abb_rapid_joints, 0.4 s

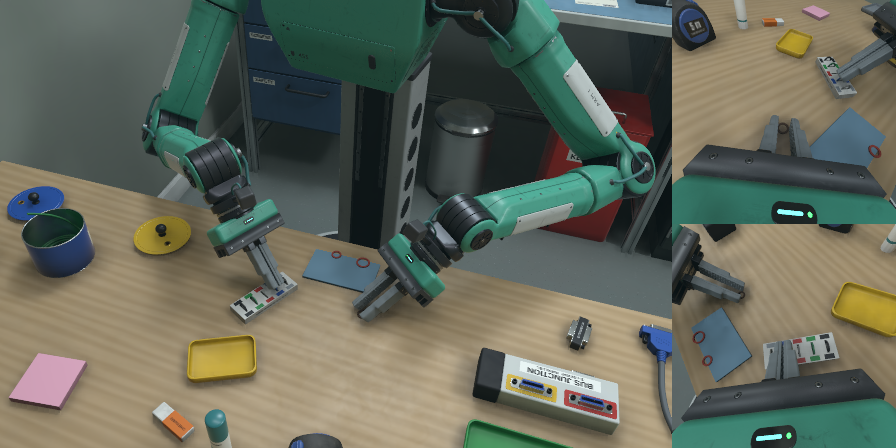R joints 29 13 -47 107 -137 75 -13, 526 82 32, 22 63 -75, 94 -34 0, 1. L joints -8 47 -15 126 -135 43 -5, 497 234 15, 65 -50 -57, -62 -78 -2, 17. Torso joints 667. Camera 1065 454 740, -67 -32 -67, -45 89 2
T_ROB_R: MoveAbsJ [29.5,12.8,-46.6,107.0,-137.1,75.2,-13.4], vmax, fine, tool0;
T_ROB_R: g_MoveTo 1.3;
T_ROB_L: MoveAbsJ [-8.0,46.7,-14.7,125.8,-134.6,43.1,-5.4], vmax, fine, tool0;
T_ROB_L: g_MoveTo 17.1;
Set_torso [667.4];

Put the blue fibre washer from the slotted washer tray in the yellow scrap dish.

T_ROB_R: MoveAbsJ [32.6,11.7,-45.0,107.2,-135.0,78.5,-11.0], vmax, fine, tool0;
T_ROB_R: g_MoveTo 0.0;
T_ROB_L: MoveAbsJ [-5.9,47.4,-13.2,129.0,-133.2,47.4,-2.4], vmax, fine, tool0;
T_ROB_L: g_MoveTo 14.2;
